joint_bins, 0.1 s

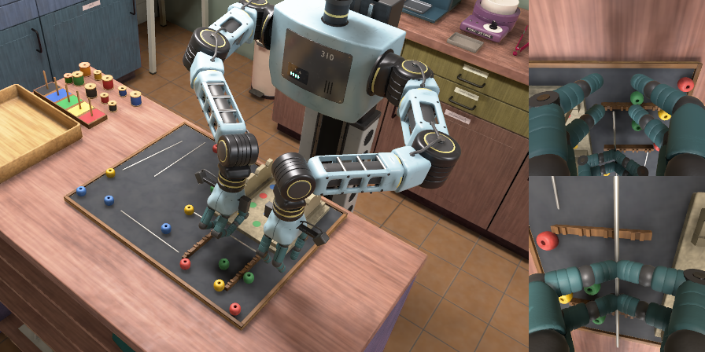R joints 98 -8 -108 54 -82 73 60, 559 75 52, 20 0 -98, -98 -3 -20, 0, tips 19 -5 108, 19 6 108, -19 5 108, -19 -5 109. L joints 89 41 -84 78 -92 96 37, 558 235 101, 0 0 -100, 100 0 0, 26, tips 19 21 131, 19 -21 131, -19 -21 131, -19 21 131. Torso joints 686. Base. Camera 1174 576 949, -62 -41 -67, -61 79 8

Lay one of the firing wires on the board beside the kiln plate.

126 127 127 127 127 126 128 0 128 128 128 128 128 128 128 128 128 128 128 128 128 128 128 128 128 128 128 59 128 128 128 128 128 128 128 128 128 128 128 128 128 128 128 128
